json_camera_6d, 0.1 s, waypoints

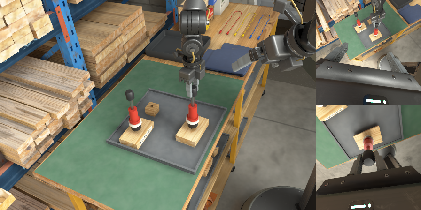R 135 -55 1165, 9 75 66, 61 -56 56, 33. L 240 -99 724, -35 22 91, 91 -13 38, 110. Camera 982, -9 -75 -66
{"right": {"position": [0.135, -0.055, 1.165], "rotation": [-0.788, -0.352, 0.505, 0.610, -0.560, 0.560], "gripper": 0.033}, "left": {"position": [0.240, -0.099, 0.724], "rotation": [-0.202, -0.967, 0.158, 0.915, -0.129, 0.383], "gripper": 0.110}}

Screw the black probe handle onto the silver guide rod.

{"right": {"position": [0.137, -0.055, 1.166], "rotation": [-0.393, -0.580, 0.714, 0.914, -0.333, 0.233], "gripper": 0.019}, "left": {"position": [0.240, -0.099, 0.724], "rotation": [-0.202, -0.967, 0.157, 0.914, -0.129, 0.384], "gripper": 0.110}}
